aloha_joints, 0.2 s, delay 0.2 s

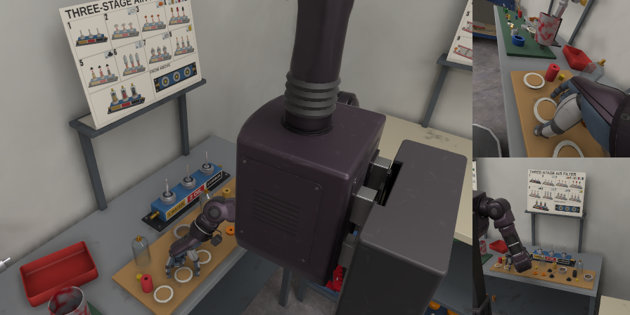R joints -4 22 -24 95 48 -51 -20, 349 -56 24, -18 25 -95, 79 62 1, 41, tips 13 2 105, 13 76 106, 5 36 62, -8 34 55, -18 33 50. Torso joints 851. Base. Camera -91 410 852, 42 -70 -58, -85 -53 2
[-0.066, 0.383, -0.425, 1.659, 0.836, -0.890, -0.344, 0.51, 0.013, 0.002, 0.105, 0.013, 0.076, 0.106, 0.005, 0.036, 0.062, -0.008, 0.034, 0.055, -0.018, 0.033, 0.050, 0.851, 0.000, 0.000, 0.000]

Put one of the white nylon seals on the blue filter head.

[-0.069, 0.386, -0.423, 1.667, 0.836, -0.892, -0.341, 0.44, 0.013, 0.006, 0.105, 0.013, 0.072, 0.106, 0.005, 0.036, 0.062, -0.008, 0.034, 0.055, -0.018, 0.033, 0.049, 0.851, 0.000, 0.000, 0.000]
